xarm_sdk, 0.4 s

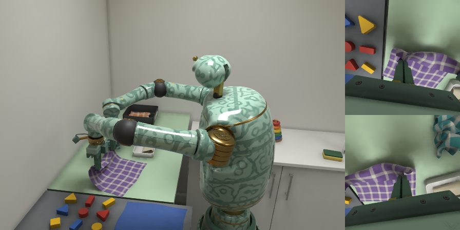R 596 -77 93, 0 0 -100, -2 -100 0, 2. L 603 101 96, 0 0 -100, -2 -100 0, 2. Base. Camera 128 1188 857, 13 -91 -40, -99 -15 3
right.set_servo_cartesian([596.0, -77.5, 92.5, 179.8, 0.0, -1.0])
right.set_gripper_position(17)
left.set_servo_cartesian([602.7, 101.4, 96.0, 179.9, -0.3, -1.2])
left.set_gripper_position(15)
base.move(0.0, 0.0, 0.0)

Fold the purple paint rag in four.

right.set_servo_cartesian([552.1, -72.1, 86.8, 179.8, -0.2, -6.3])
right.set_gripper_position(0)
left.set_servo_cartesian([573.5, 106.2, 88.6, 179.9, -0.3, -6.2])
left.set_gripper_position(14)
base.move(0.2, 0.0, 0.0)
